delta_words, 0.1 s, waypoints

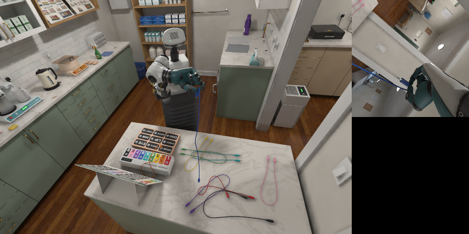R 58 375 553, 45 1 -89, 89 4 45, 0, tips 17 38 106, 20 54 108, 6 45 62, -10 43 56, -22 41 51. Base. Camera 1898, -6 68 73, 100 9 0

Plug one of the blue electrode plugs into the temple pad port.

R right 31 down 89 near 7 tipnear 12 ccw 11 tipleft 6t501509496i501492495m500500500r500500500l501500501 B500500500
